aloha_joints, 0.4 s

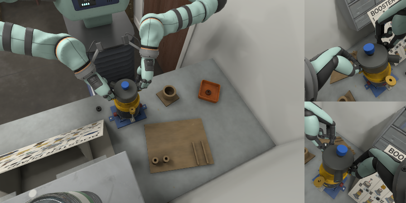R joints 109 63 -103 122 68 -51 117, 492 -70 215, -4 33 -94, 99 11 0, 3, tips 14 27 104, 14 47 105, 6 38 53. L joints 84 53 -70 119 75 -79 115, 491 31 216, -3 -33 -95, -100 9 0, 1, tips 15 -29 104, 14 -48 104, 5 -38 53. Torso joints 228. Base. Camera 803 -100 760, -38 25 -89, 40 91 8
[1.463, 0.929, -1.217, 2.080, 1.303, -1.379, 2.004, 0.01, 0.015, -0.029, 0.104, 0.014, -0.048, 0.104, 0.005, -0.038, 0.053, 1.905, 1.091, -1.794, 2.125, 1.184, -0.887, 2.040, 0.03, 0.014, 0.027, 0.104, 0.014, 0.047, 0.105, 0.006, 0.038, 0.053, 0.228, 0.000, 0.000, 0.000]

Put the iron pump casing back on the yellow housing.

[1.461, 0.934, -1.215, 2.082, 1.301, -1.377, 2.001, 0.06, 0.014, -0.027, 0.103, 0.014, -0.052, 0.104, 0.005, -0.038, 0.053, 1.905, 1.096, -1.795, 2.124, 1.184, -0.882, 2.032, 0.10, 0.014, 0.023, 0.104, 0.014, 0.051, 0.105, 0.006, 0.038, 0.053, 0.228, 0.000, 0.000, 0.000]
